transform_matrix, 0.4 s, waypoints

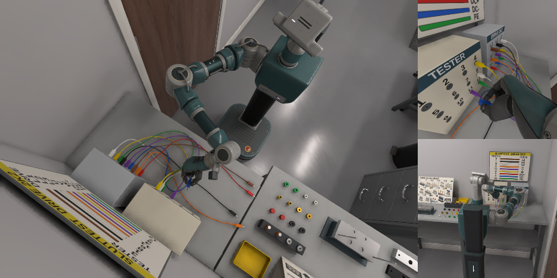R 644 -66 138, 55 19 -81, 23 -97 -7, 0, tips 16 36 124, 16 57 125, 7 45 63, -10 43 56, -22 42 51. Base. Camera 704 -1 1003, -28 -11 -95, -55 84 6
matrix: 0.803 0.226 0.551 0.644 0.143 -0.971 0.189 -0.066 0.578 -0.073 -0.813 0.138; gripper: 0.000; thumb: 0.016 0.036 0.124; index: 0.016 0.057 0.125; middle: 0.007 0.045 0.063; ring: -0.010 0.043 0.056; little: -0.022 0.042 0.051
base: 0.000 0.000 0.000

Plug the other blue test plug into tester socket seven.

matrix: 0.829 -0.021 0.558 0.684 -0.060 -0.997 0.052 -0.097 0.555 -0.076 -0.828 0.127; thumb: 0.019 0.051 0.119; index: 0.019 0.042 0.119; ring: -0.011 0.043 0.056; little: -0.021 0.041 0.052
